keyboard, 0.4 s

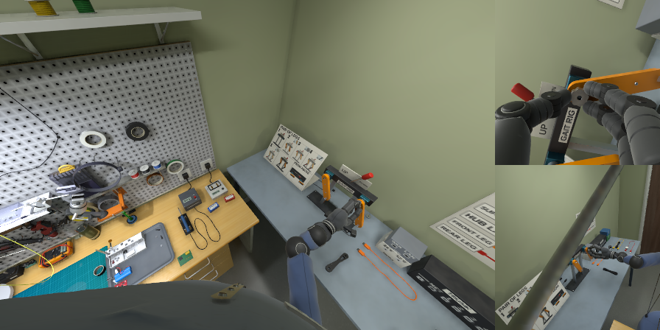R 495 681 381, 85 5 52, 8 97 -22, 16, tips 0 -20 176, 15 18 178, -15 19 178. Base. Camera 959, 0 73 69, 100 0 0

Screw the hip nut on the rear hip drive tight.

> a1 s1 k6 l4 z2 thumb 0 -8 2 index 0 5 1 middle 0 5 1
